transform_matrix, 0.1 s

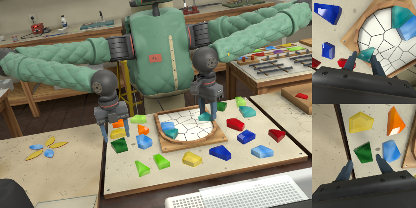R 686 -268 858, 0 1 -100, -14 99 1, 68. L 679 76 877, 0 0 -100, -84 -54 0, 42. Camera 1546 -165 1371, -90 6 -43, 12 98 -13
right matrix: -0.990 -0.139 0.001 0.686 -0.139 0.990 0.007 -0.268 -0.001 0.007 -1.000 0.858; gripper: 0.068
left matrix: 0.537 -0.843 -0.001 0.679 -0.843 -0.537 0.004 0.076 -0.003 -0.001 -1.000 0.877; gripper: 0.042

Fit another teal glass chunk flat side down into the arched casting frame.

right matrix: -0.990 -0.139 0.001 0.686 -0.139 0.990 0.006 -0.268 -0.002 0.006 -1.000 0.858
left matrix: 0.833 -0.553 -0.003 0.678 -0.553 -0.833 0.004 0.076 -0.005 -0.002 -1.000 0.877; gripper: 0.032
